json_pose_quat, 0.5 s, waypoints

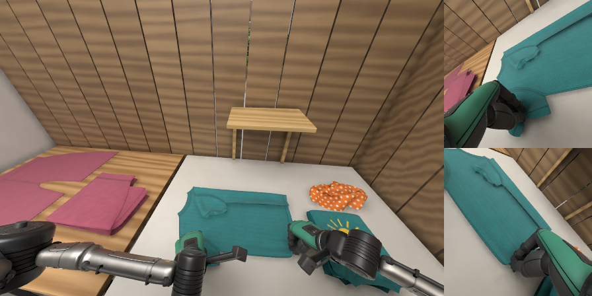R 393 -170 818, -2 1 -100, 91 41 -1, 0, tips 14 39 125, 21 49 125, 5 52 125, -13 47 121, -28 49 109. L 319 118 827, -2 0 -100, -91 -41 1, 0, tips 15 -40 125, 22 -52 126, 4 -49 125, -12 -47 122, -28 -49 109. Base. Camera 135 14 1344, 83 13 -54, 15 -99 -1
{"right": {"position": [0.393, -0.170, 0.818], "rotation": [0.009, -0.543, -0.840, 0.001], "gripper": 0.000, "thumb": [0.014, 0.039, 0.125], "index": [0.021, 0.049, 0.125], "middle": [0.005, 0.052, 0.125], "ring": [-0.013, 0.047, 0.121], "little": [-0.028, 0.049, 0.109]}, "left": {"position": [0.319, 0.118, 0.827], "rotation": [0.004, 0.840, -0.542, -0.007], "gripper": 0.000, "thumb": [0.015, -0.040, 0.125], "index": [0.022, -0.052, 0.126], "middle": [0.004, -0.049, 0.125], "ring": [-0.012, -0.047, 0.122], "little": [-0.028, -0.049, 0.109]}, "base": [0.000, 0.000, 0.000]}

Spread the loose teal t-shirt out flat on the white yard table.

{"right": {"position": [0.406, -0.170, 0.839], "rotation": [0.030, -0.575, -0.817, 0.027], "thumb": [0.020, 0.081, 0.102], "index": [0.019, 0.028, 0.115], "middle": [0.005, 0.041, 0.120], "ring": [-0.013, 0.048, 0.121], "little": [-0.027, 0.050, 0.109]}, "left": {"position": [0.354, 0.117, 0.878], "rotation": [0.032, 0.813, -0.581, -0.031], "thumb": [0.020, -0.081, 0.102], "index": [0.019, -0.028, 0.114], "middle": [0.005, -0.038, 0.119], "ring": [-0.012, -0.048, 0.122]}}
